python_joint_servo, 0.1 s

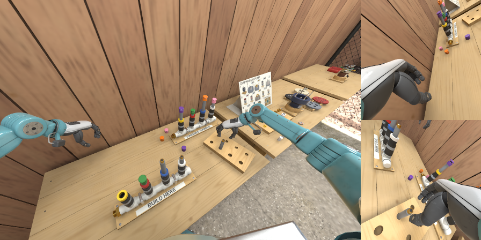R joints 49 49 -50 64 97 -62 -64, 522 -352 155, 0 0 -100, 50 87 0, 46, tips 15 16 125, 21 77 126, 4 77 126. L joints 58 62 -59 95 73 -53 2, 531 324 257, 1 0 -100, -89 46 -1, 36, tips 15 -21 125, 21 -72 126, 4 -73 126. Torso joints 398. Base. Camera 122 -14 701, 72 -13 -68, -17 -98 0
right.servo_j([0.862, 0.863, -0.865, 1.117, 1.699, -1.083, -1.124])
right.gripper.move(0.046)
right.move_thumb(0.015, 0.016, 0.125)
right.move_index(0.021, 0.077, 0.126)
right.move_middle(0.004, 0.077, 0.126)
left.servo_j([1.017, 1.085, -1.026, 1.666, 1.272, -0.921, 0.027])
left.gripper.move(0.036)
left.move_thumb(0.015, -0.021, 0.125)
left.move_index(0.021, -0.072, 0.126)
left.move_middle(0.004, -0.073, 0.126)
torso.move(0.398)
base.move(0.000, 0.000, 0.000)

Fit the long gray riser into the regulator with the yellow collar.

right.servo_j([0.858, 0.854, -0.866, 1.103, 1.692, -1.074, -1.134])
left.servo_j([1.017, 1.085, -1.026, 1.665, 1.273, -0.921, 0.026])
